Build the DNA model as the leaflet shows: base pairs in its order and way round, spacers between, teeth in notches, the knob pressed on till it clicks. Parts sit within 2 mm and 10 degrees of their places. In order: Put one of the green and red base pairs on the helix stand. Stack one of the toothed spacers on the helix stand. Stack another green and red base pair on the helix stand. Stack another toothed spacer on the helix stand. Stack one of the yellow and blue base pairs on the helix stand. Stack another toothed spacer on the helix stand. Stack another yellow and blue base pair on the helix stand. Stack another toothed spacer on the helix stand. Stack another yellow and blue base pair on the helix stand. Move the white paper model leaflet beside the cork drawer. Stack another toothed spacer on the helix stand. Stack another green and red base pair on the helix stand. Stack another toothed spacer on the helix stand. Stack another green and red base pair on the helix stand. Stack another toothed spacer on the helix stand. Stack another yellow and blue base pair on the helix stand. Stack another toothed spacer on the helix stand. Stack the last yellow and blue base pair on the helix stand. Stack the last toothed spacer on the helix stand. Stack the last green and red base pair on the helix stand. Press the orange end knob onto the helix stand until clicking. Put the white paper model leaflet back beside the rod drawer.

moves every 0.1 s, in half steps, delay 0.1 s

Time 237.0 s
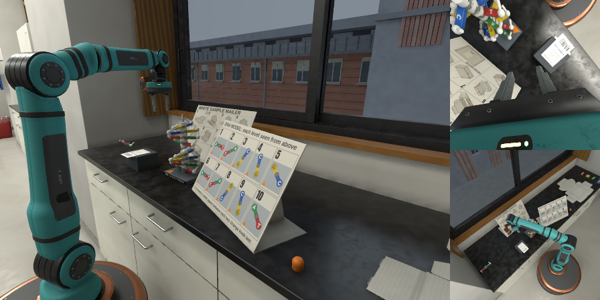C517 R418541553502598479400500492046

R416538595512582500500
R416540594512582499500
R417540596509582498500
R418540596508584497492
R417542595507584498500
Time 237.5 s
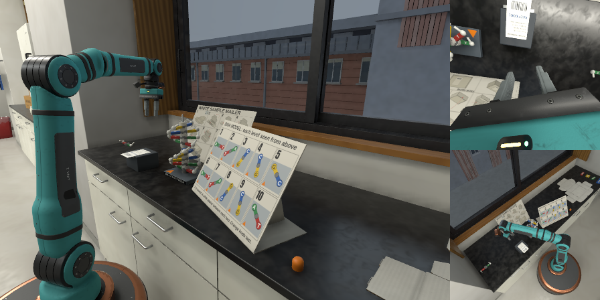C517 R400550574494599487414501552040

R416540594506584499500
R415542594504582500500
R416542595503584499500
R418544596502584499500
R416544595502584500500
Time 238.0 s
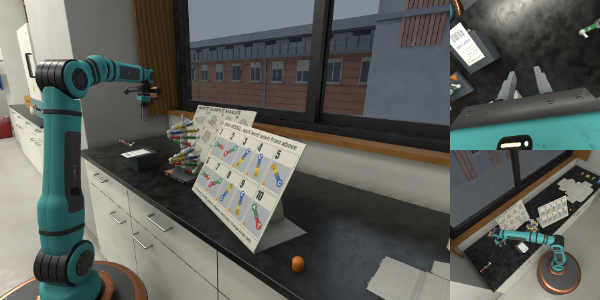C517 R384559593490599494456501590038

R418546594502582502500
R419546592502582504500
R421548591501582504500
R421552591502582506500
R420556592503582505500
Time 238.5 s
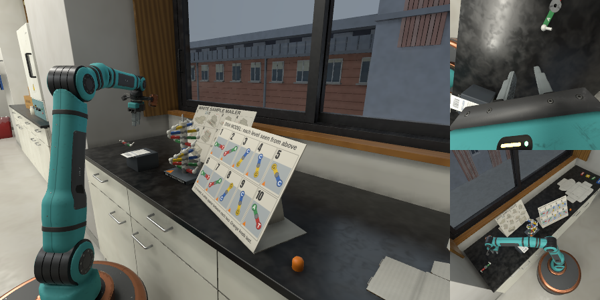C517 R366569614488599502518500598038

R419562591505580506500
R421570588503572506500
R425578585504560505500
R440580569503542504500
R456576550503524503500
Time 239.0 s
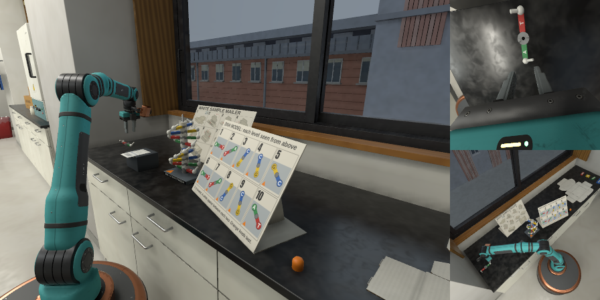C517 R347587636488599511569500573038

R477560525502510501500
R490540510
R496520499
hold
hold
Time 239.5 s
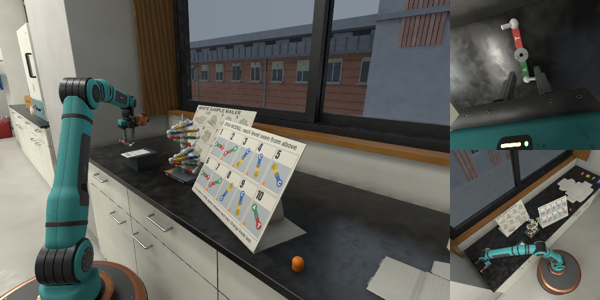C517 R345596639488599512572500570038

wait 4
R500494498
hold
hold
hold
R496512497
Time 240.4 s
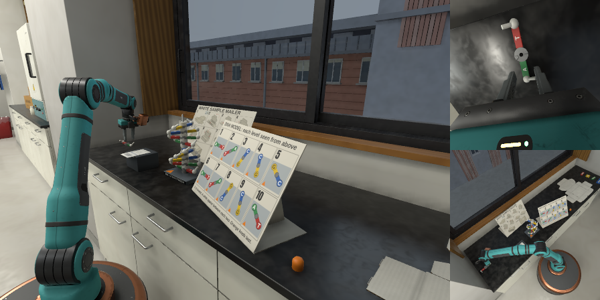C517 R345596639488599512572500570038

R494526499500502500500
R492542500
R494542501
R496534499
R498520498500500500472
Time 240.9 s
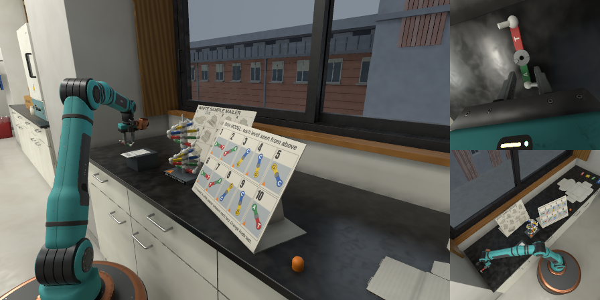C517 R343603640488599512572500569038

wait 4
R500498498500500500494
hold
hold
R501482496
R506464491
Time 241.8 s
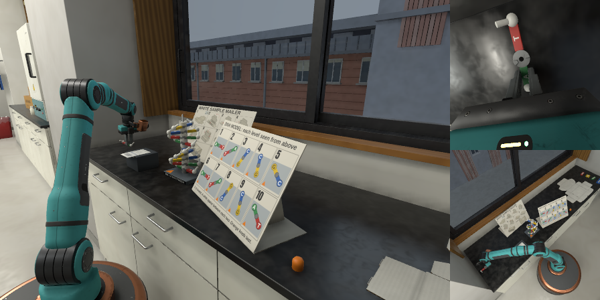C517 R343605640488599512572500569015

R525438470502498500500
R546420446502494500500
R570410420502484500500
R582410404500470500500
R594416395498450500500
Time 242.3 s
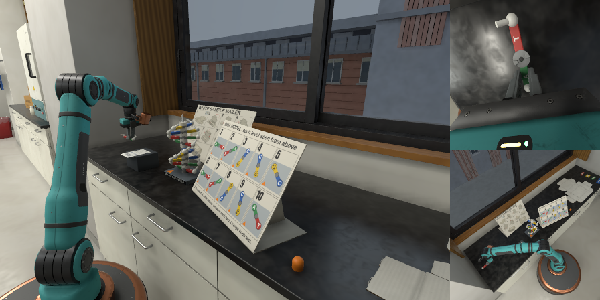C517 R352591630487598513568500573015

R596422390498434500500
R598426388500424500500
R598428388500420500500
R600428386501418498500
R600430388498418499500
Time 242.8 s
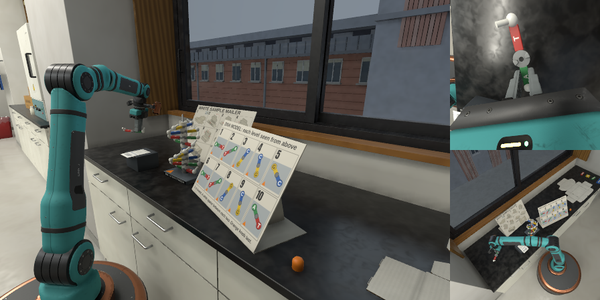C517 R375573604482598504517499599015

R600434385499418499500
R600434387499418498500
R602434384499418498500
R601434384499418498500
R601434384499418498500
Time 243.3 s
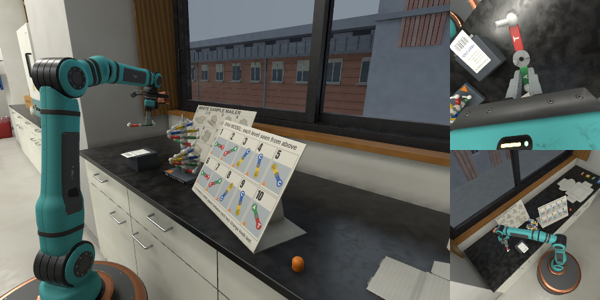C517 R395561582484598494462499593015

R601434385500418500500
R601436385498418500500
R602436385498418500500
R603438385499418498500
R603438382499418497500
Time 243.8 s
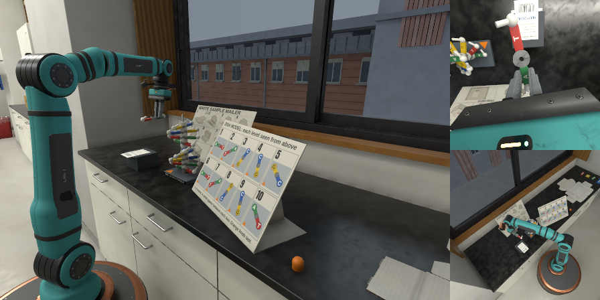C517 R417547558490598486415499553015

R603440382499418497500
R601442383498422499500
R601446387499432499500
R598452390499444498500
R587466403499462498500
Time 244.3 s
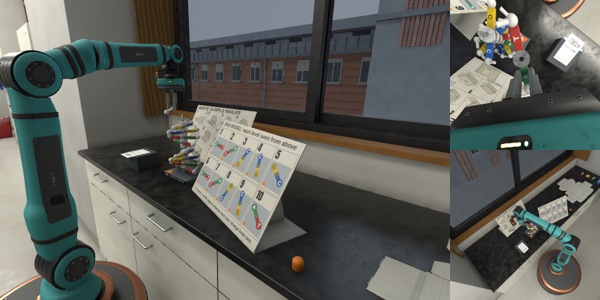C517 R439535533500599484400499498015

R570478420499478498500
R548496447497490499500
R528508468
R512510486
hold
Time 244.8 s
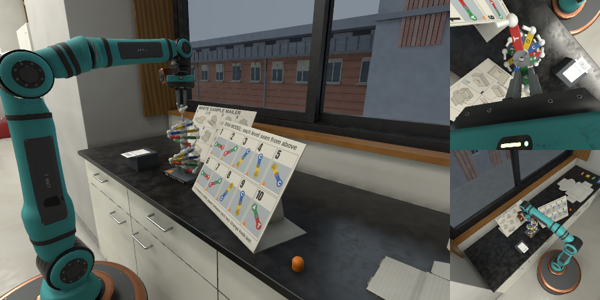C517 R452533519502599483401499484015

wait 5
R497500499
hold
hold
hold
R499504498
R500512500
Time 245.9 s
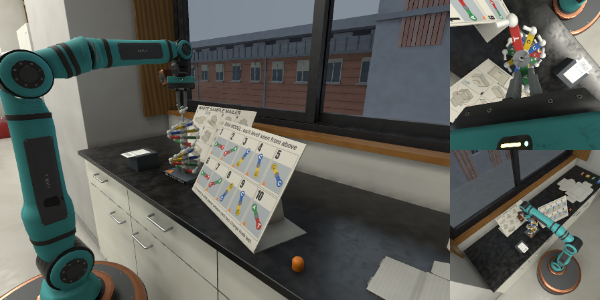C517 R452534519502598483401499484015

R500522500
R499528498
R499534498
R498538496
R499534498
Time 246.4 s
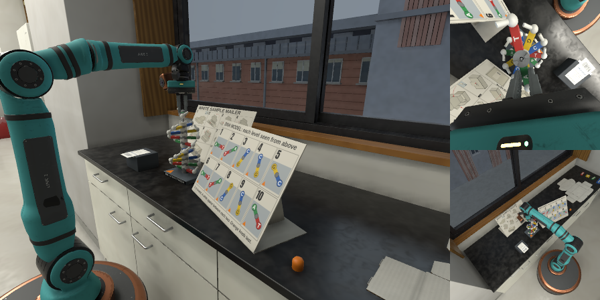C517 R452540519502598483401499484015

R497524499
hold
R497502499
hold
hold
R499498498500498500517
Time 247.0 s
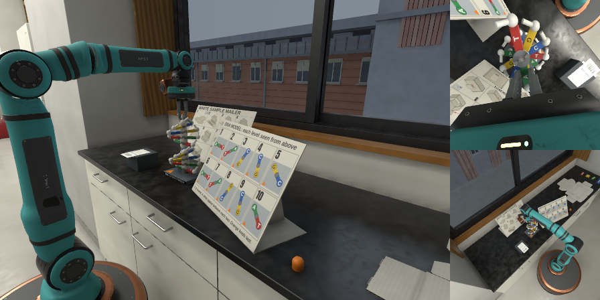C517 R452544519502598483401500484015

hold
hold
R499494498
R499482498
R498464496
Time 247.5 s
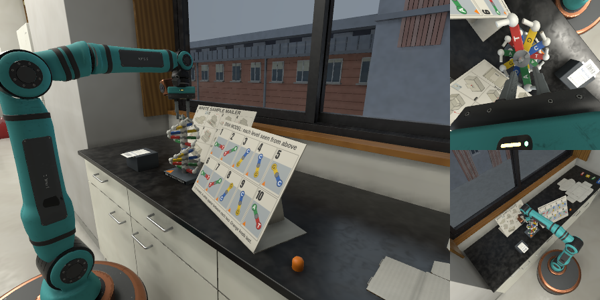C517 R452544519503598483401500483032

R501438488
R505418476
R515418441502500499500
R526432405502498499500
R535458369502494499500
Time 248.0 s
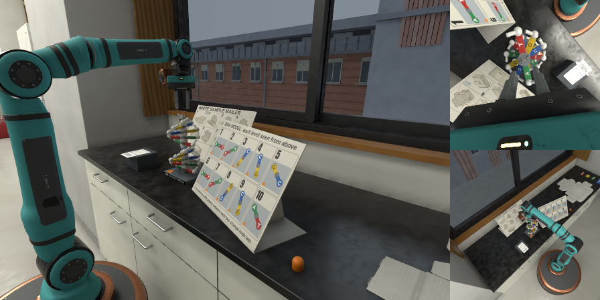C517 R453531516503599483401500483032

R542480352502492499500
R547500346502488499500
R553510345503486501500
R561514348502484501500
R567514351502486500500
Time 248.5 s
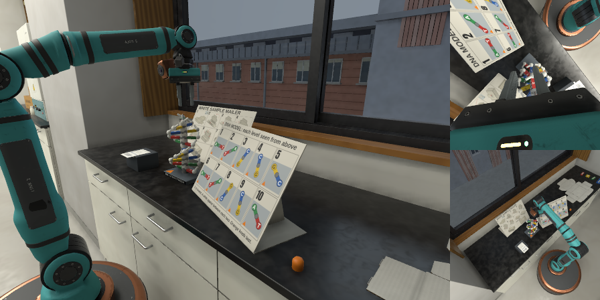C517 R462527485503599486403500477032

R574516354502486500500
R578516356502486500500
R584516359502484500500
R586514362502484500500
R591514364502484500500
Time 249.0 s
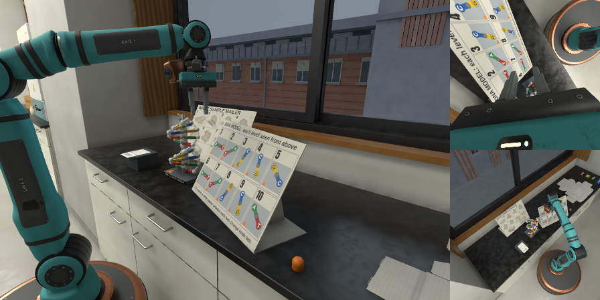C517 R478530454504599490406500466032

R594514364502486500518
R597516365502486502500
R595516367500486500500
R597520368502484502500
R597522371502484500500
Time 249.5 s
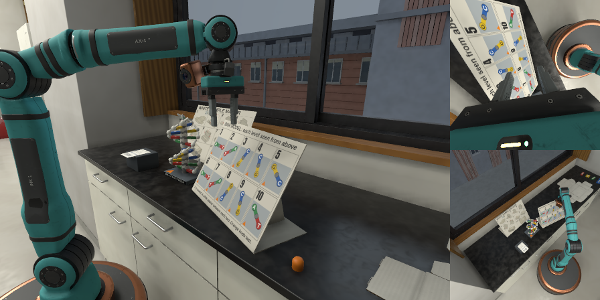C517 R499534424503600494411500455050

R598532372502484500500
R595542375502486501500
R591560380501486503500
R587574385501486503500
R581594395502484501500
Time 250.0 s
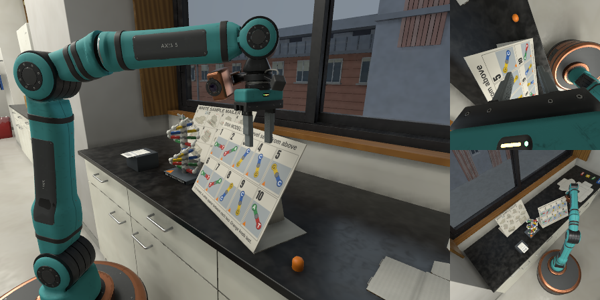C517 R520541397502600497417500445050

R572608407502484501500
R560626422502486501500
R550638435502486501500
R535646451502488501500
R524644466502490501500
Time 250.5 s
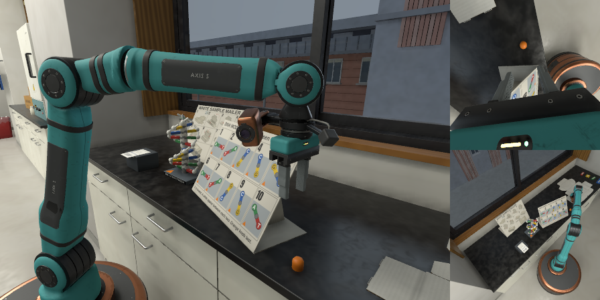C517 R536565377501600499423500436050

R514630480
R507608490500496500500
R501578496
R499548499
R497522500
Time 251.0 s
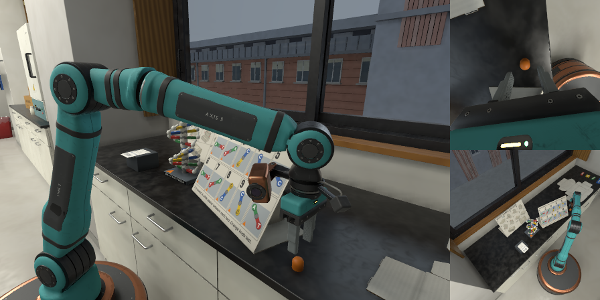C517 R539593372500600500427500432050

hold
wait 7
R499496501
hold
hold
R497510503
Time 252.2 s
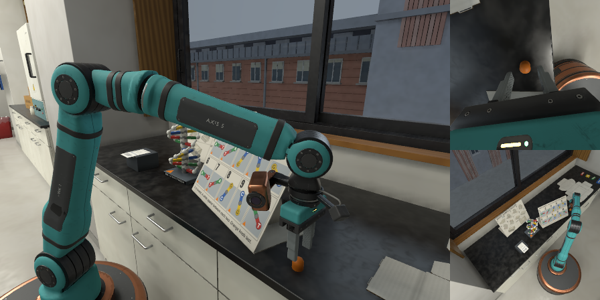C517 R539596372500600500427500432050

R497526503
R497540503
R499542501
R497532500
R497520500500500500465
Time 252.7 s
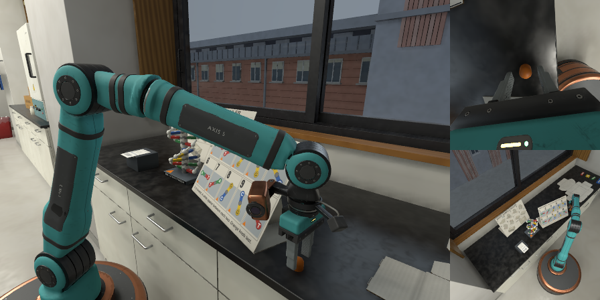C517 R539603373500600500427500432050

hold
hold
R499496501
hold
hold
R497482500
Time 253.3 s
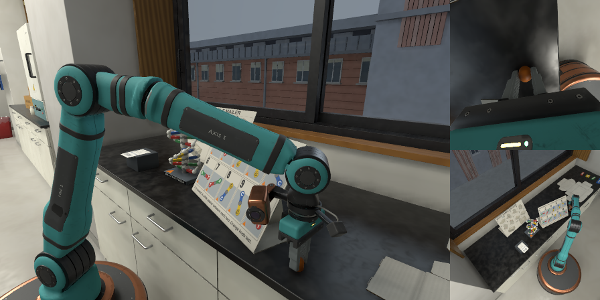C517 R539605373500600500427500432024

R497462500
R496426502
R492394503
R485366507
R475352515
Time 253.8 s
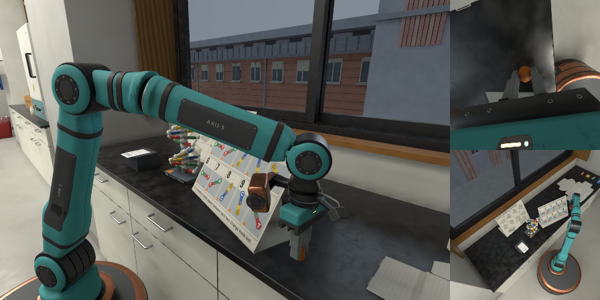C517 R539595373500600500427500432024

R458350527
R442360539
R421384555
R406408571
R399434592
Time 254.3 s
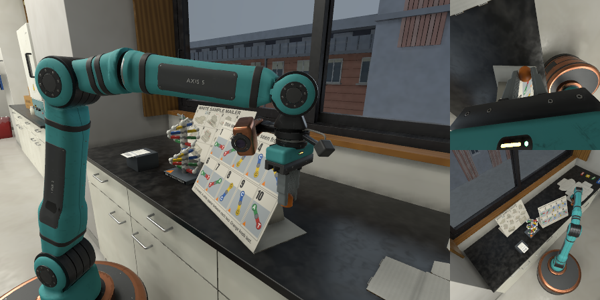C517 R528563381500600500427500432024

R401444608
R408454622
R415456628
R417460632
R421460633
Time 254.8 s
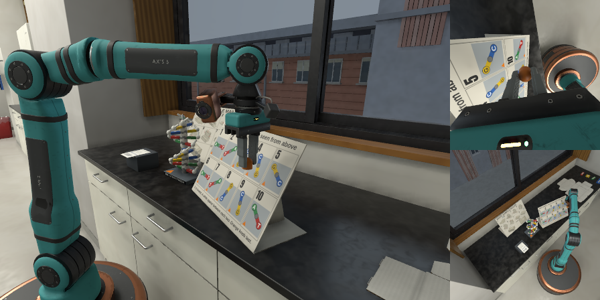C517 R509552402500600499427500432024

R421464635501498501500
R425464636
R426466638
R427464639
R429466640
